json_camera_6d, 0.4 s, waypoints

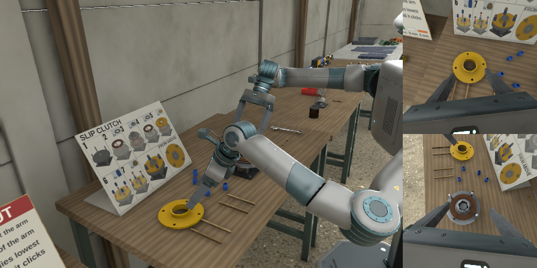R 175 -8 1203, -34 94 8, -60 -28 75, 122. L -17 183 929, -45 69 57, 29 -48 82, 91. Base. Camera 628, -5 -92 -39
{"right": {"position": [0.175, -0.008, 1.203], "rotation": [-0.723, -0.201, -0.661, -0.603, -0.282, 0.746], "gripper": 0.122}, "left": {"position": [-0.017, 0.183, 0.929], "rotation": [-0.842, -0.539, -0.015, 0.295, -0.483, 0.824], "gripper": 0.091}, "base": [0.000, 0.000, 0.000]}

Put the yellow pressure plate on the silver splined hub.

{"right": {"position": [0.164, -0.054, 1.297], "rotation": [-0.863, -0.298, -0.409, -0.297, -0.356, 0.886], "gripper": 0.122}, "left": {"position": [-0.059, 0.199, 0.966], "rotation": [-0.877, -0.478, 0.046, 0.260, -0.391, 0.883], "gripper": 0.086}, "base": [0.000, 0.000, 0.000]}
